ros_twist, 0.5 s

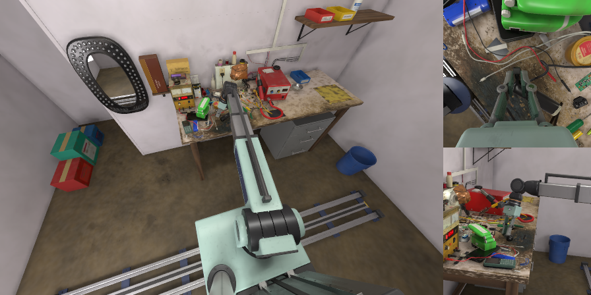R 813 -55 60, 16 28 -95, 87 -49 0, 14. Camera 25 150 780, 56 -16 -81, -28 -96 0

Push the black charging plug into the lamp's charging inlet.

twist: {linear: {x: -0.013, y: 0.009, z: -0.008}, angular: {x: 0.00, y: 0.00, z: -0.16}}
gripper: {position: 0.000}
